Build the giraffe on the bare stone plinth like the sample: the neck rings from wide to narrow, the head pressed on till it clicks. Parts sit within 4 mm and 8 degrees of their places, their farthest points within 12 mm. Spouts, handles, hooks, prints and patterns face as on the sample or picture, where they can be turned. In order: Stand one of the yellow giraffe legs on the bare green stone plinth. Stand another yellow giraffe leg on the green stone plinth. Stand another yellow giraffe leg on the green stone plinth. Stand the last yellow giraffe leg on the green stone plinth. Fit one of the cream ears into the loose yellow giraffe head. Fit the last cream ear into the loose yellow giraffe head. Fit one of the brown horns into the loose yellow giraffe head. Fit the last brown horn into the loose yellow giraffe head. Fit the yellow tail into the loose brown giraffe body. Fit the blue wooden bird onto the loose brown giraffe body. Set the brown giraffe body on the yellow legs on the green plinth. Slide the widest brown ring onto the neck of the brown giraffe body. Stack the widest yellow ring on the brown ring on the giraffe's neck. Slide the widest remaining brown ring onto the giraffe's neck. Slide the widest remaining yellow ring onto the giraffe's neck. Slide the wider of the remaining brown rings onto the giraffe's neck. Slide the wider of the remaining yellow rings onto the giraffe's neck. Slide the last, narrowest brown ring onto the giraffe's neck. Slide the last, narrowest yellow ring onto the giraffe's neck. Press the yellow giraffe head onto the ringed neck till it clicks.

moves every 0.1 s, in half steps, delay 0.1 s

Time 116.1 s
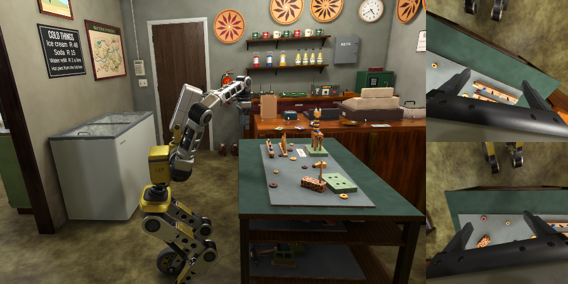C518 R538587569500600500487500599110e487560526 L545604654500600500487500599110e481570680

hold
R500496500 L500496500
R500486500e500486500 L500486500e500486500
R500472500e500468500 L500470500e500468500
R500458500e500458500 L500458500e500458500
R500448500e501458504 L500450500e500456498
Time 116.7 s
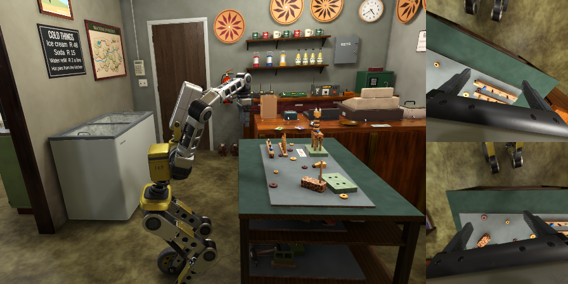C518 R538581569500600500487500599110e487554526 L545598654500600500487500599110e481564679

R500450500e501458504 L500450500e501458496
R500458500e500460500 L500456500e500460500
R500460500e500460500 L500458500e500460500
R500460500e500460500 L500460500e500460500
R500462500e500460498 L500462500e500460500
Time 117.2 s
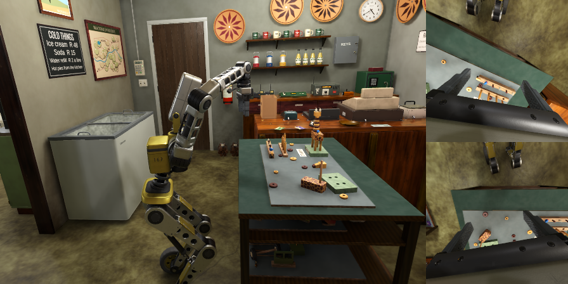C518 R538569569500600500487500599110e488543527 L545585654500600500487500599110e481553679

R500462500e500460498 L500464500e500460502
R500460500e500460500 L500462500e500460502
R500458500e500460500 L500460500e500460500
R500464500e498460498 L500464500e500460502
R500478500e497464493 L500476500e497464506
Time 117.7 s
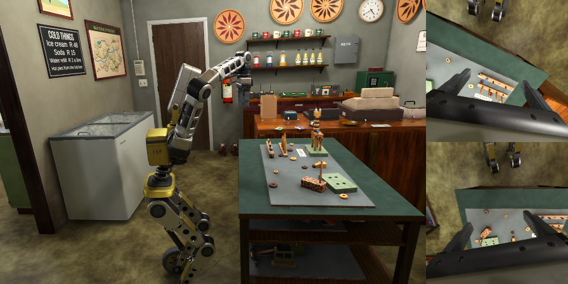C518 R538558569500600500487500599110e488532526 L545574654500600500487500599110e481542679

R500492500
hold
hold
hold
hold
B500500506
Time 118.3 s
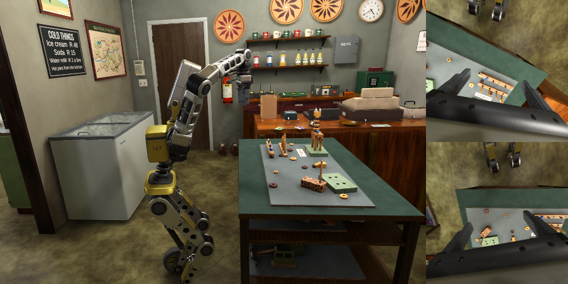C518 R538557569500600500487500599110e487529526 L545573654500600500487500599110e481539680

B500500521
B500500537
B500500543
L498500502 B500500536
B500500519
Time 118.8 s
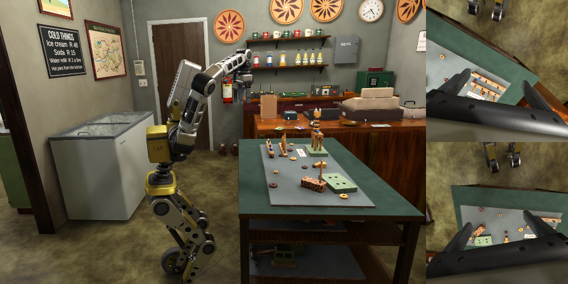C518 R540557580500600500476500597110e495529532 L538573665500600500476500597110e470539684

L500498498 B501500509
L503498496 B502500512
B504500524
L499502504 B506500537
B507500548
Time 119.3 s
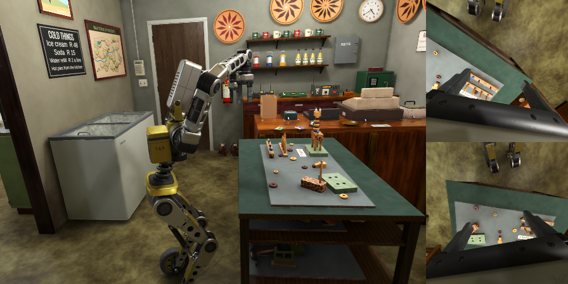C518 R542557587500600500469500595110e501529537 L533573672500600500469500595110e464539686

R502500502 L500500502 B508501556
R500500502 B510501563
B511501569
R500500502 L500500502 B511500574
B511501577
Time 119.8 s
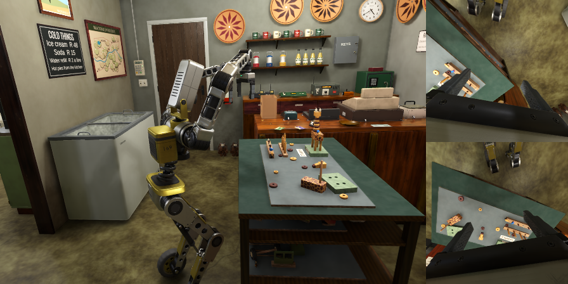C518 R545557614500600500448500585110e518529556 L517573694500600500448500585110e445539692

B512501577
B512501576
B511501573
B510501569
B509500562
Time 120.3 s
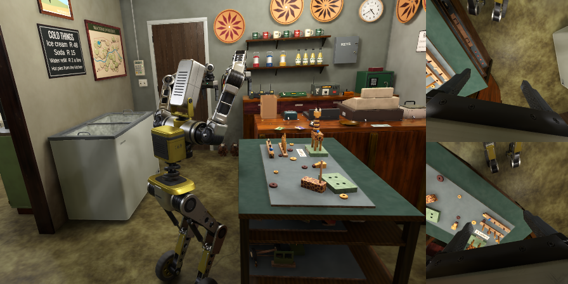C518 R540557645500600500426500567110e531529582 L490573714500600500426500567110e423539691

B508500555
B507500546
L500500498 B506500535
L502500498 B504500524
R502500498 B502500513
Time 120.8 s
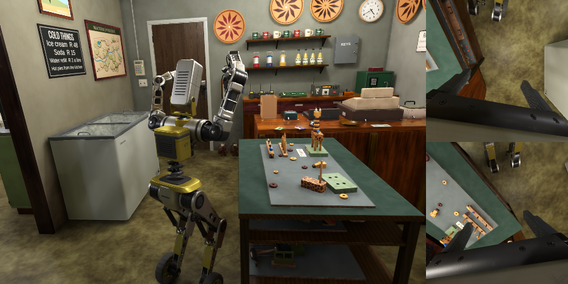C518 R533557664500600500415500553110e535529598 L471573723500600500415500553110e410539689

R503500496
hold
hold
hold
hold
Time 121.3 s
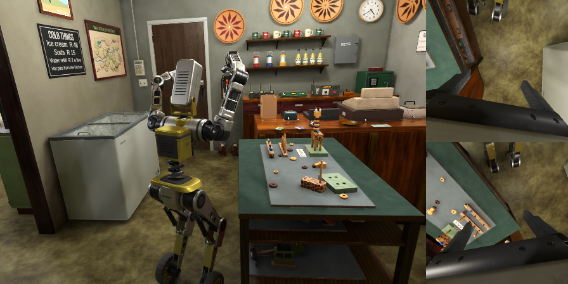C518 R533557665500600500414500551110e535529598 L470573723500600500414500551110e410539688

hold
R502500502500504500500
R505502507502508498500
R508502511502514498500e507504507
R512502514503518496500e511506510
R520504517505524497500e510508512
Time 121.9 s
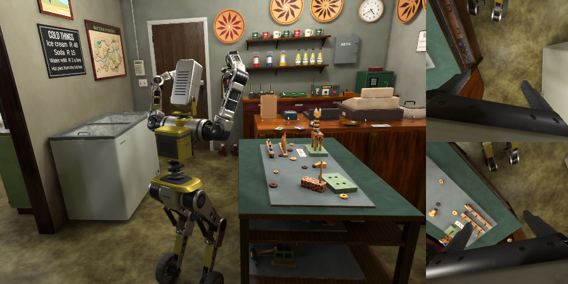C518 R534557667502600501420500560110e536530599 L470573723500600500414500551110e410539688

R521504523507530497500e510510514
R525504526509536495500e514510516
R528506530509542495500e516510518
R532508533510546497500e517512521
R535508535512550498500e519516521
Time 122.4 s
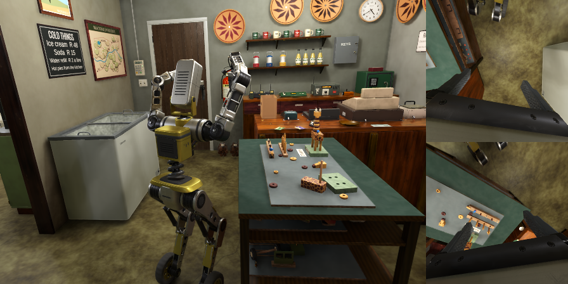C518 R542559674507599508446497584110e540533604 L470573723500600500414500551110e410539688

R541510536514556498500e519518523
R545510539516560498500e521520523
R547512541516564500500e521522525
R551514542518568503500e523524525
R555514540520572503500e523526524
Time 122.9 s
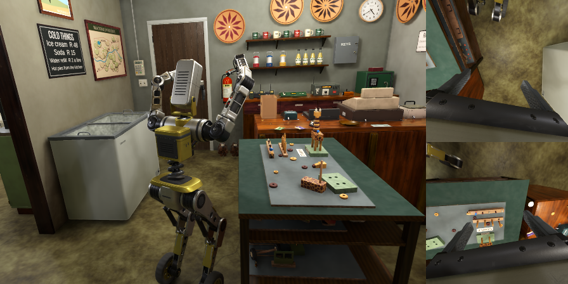C518 R554562685514598516502484599110e545539611 L470573723500600500414500551110e410539688

R557516539522574503500e523528524
R559520537523576505500e523530524
R563522537525578508500e523532524
R568524534525578508500e523532524
R569528528525580508500e523534522
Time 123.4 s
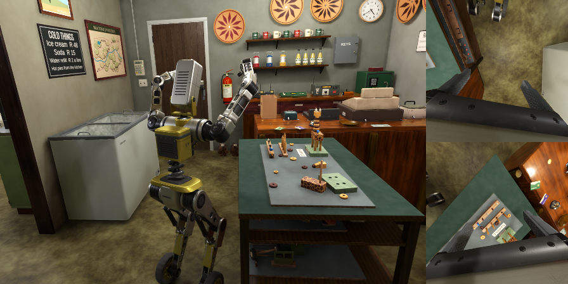C518 R571568695523594524567467567110e552547618 L470573723500600500414500551110e410539688

R569530524527580510500e523534520
R572532522527578510500e519536519
R572534516527578510500e519536519
R571538512525578510500e518538517
R570540508525576510500e518536515
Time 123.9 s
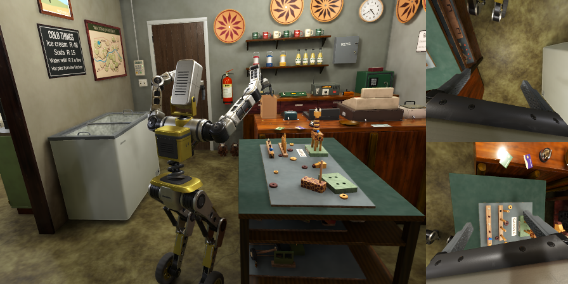C518 R591577701533591525594467494110e557558623 L470573723500600500414500551110e410539688

R568540504525572510500e516534512
R565540499523568507500e515534510
R561542495521564505500e515532508
R558540492521562505500e513532506
R554538490520558505500e509532505
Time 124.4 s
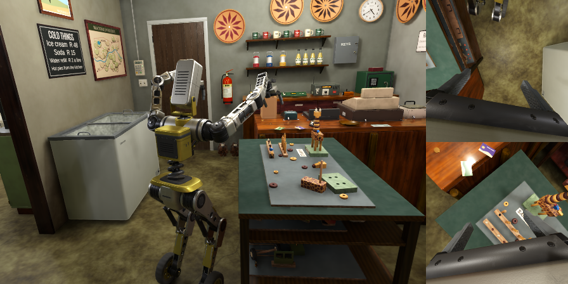C518 R608588700541589521572482433110e561567626 L470573723500600500414500551110e410539688

R548538489518552505500e507528505
R542536488516546502500e510524503
R538532487514540500500e510520503
R532526488512536500500e506518503
R526524490510530501500e504516503
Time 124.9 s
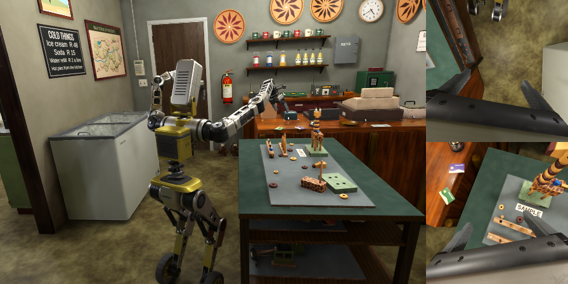C518 R620598697547587514537495407110e563573628 L470573723500600500414500551110e410539688

R522518491508522501500e504512503
R515514492506516501500
R509508495504510501500
R504504499
R502502498500502500500
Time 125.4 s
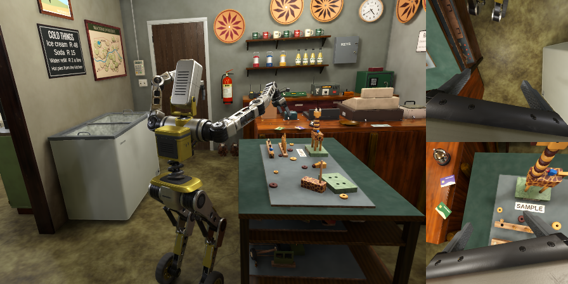C518 R623601695548587512524500403110e564575628 L470573723500600500414500551110e410539688

R500500500
hold
hold
R500510500
R500522500498500498500
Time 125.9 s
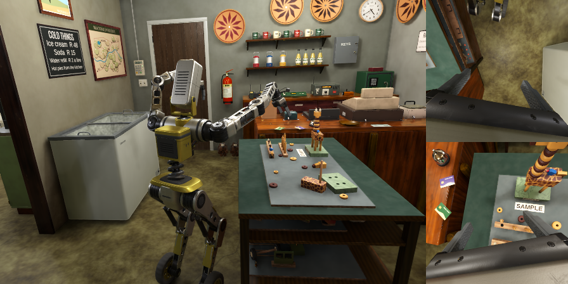C518 R623602695548587512524500403110e564576628 L470573723500600500414500551110e410539688

R500542498
R500560498500500500494
R502576498
R500586498500500500481
R500582500
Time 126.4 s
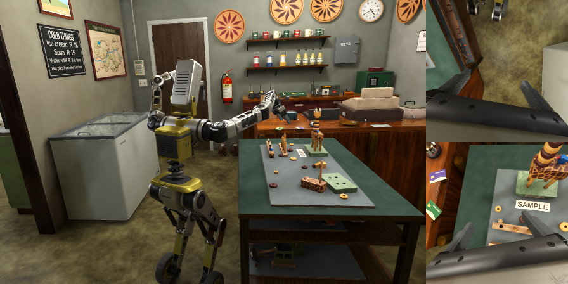C518 R623619695549586511524499403085e570584622 L470573723500600500414500551110e410539688

R500568500500500500474
R500546500
R500526500500500500481
R500510498
R500504498
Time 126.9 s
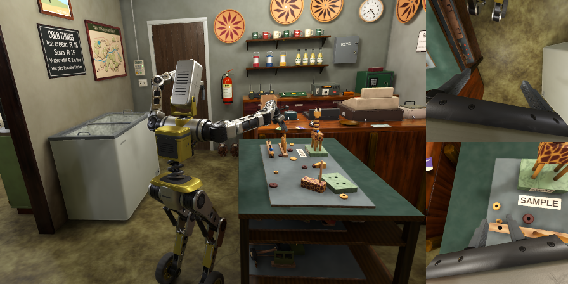C518 R623630695549586511523499403040e572589621 L470573723500600500414500551110e410539688

R500502500
hold
R500500500500500500494
R500500500
hold
